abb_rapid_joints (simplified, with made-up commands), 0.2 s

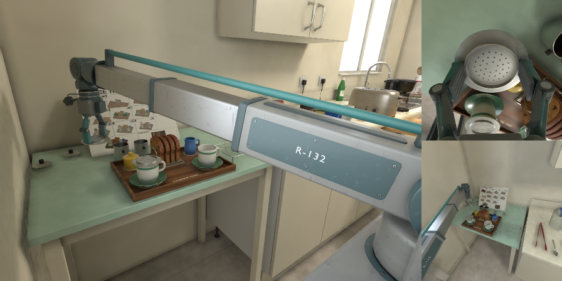R joints -20 98 219 219 0 -98 -21, 887 303 137, 0 1 -100, 65 -76 0, 66. Torso joints 616. Base. Camera 20 427 398, 77 -55 -33, -58 -82 1
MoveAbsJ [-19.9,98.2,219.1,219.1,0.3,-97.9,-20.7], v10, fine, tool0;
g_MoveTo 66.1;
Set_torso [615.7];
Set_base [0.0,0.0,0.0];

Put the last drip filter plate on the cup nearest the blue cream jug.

MoveAbsJ [-16.4,99.8,194.7,194.8,0.1,-100.1,-21.6], v500, fine, tool0;
g_MoveTo 55.3;
Set_base [0.0,-0.1,0.0];
